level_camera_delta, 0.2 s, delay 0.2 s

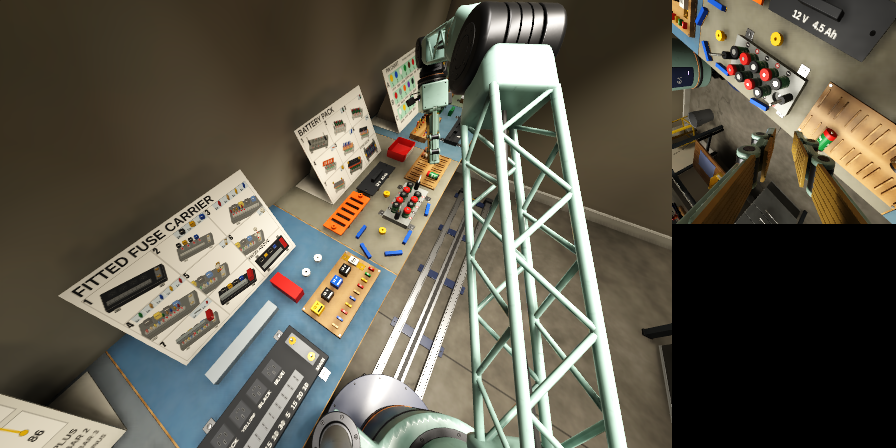R 369 527 716, 18 83 -52, 21 49 85, 29. Base. Camera 1513, 0 80 60, 100 0 0

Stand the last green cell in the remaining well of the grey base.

R514536542513515432500 B500500500
